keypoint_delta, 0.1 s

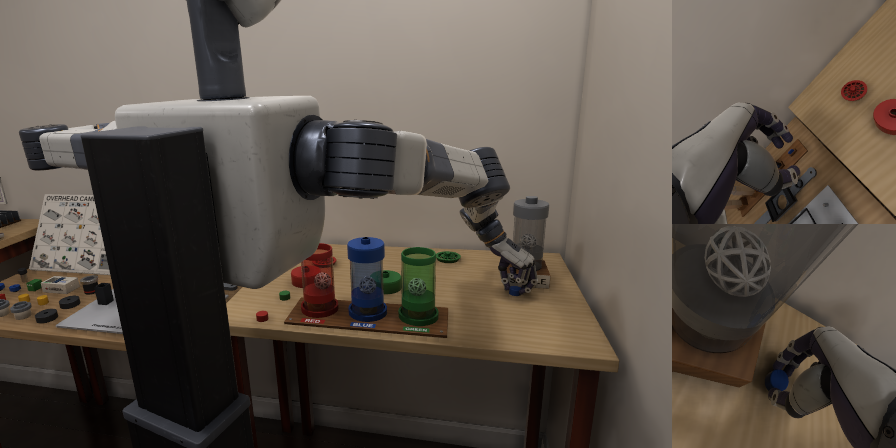R 450 550 1116, 0 100 0, 88 0 -48, 22, tips 15 26 124, 24 62 126, 6 63 125, -10 40 62, -21 39 56. L -317 298 1302, 0 100 1, -49 1 -87, 32, tips 15 -24 124, 24 -70 125, 6 -70 125, -10 -40 66, -22 -39 60. Base. Camera 1391, -1 30 95, 100 5 0

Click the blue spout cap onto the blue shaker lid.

R496480500512500491486500507t503523493i497486496m500489496r500500497l501500499 L500500500502500504498500496t500500500i500500500m500499500r500500500l500500500 B500500500
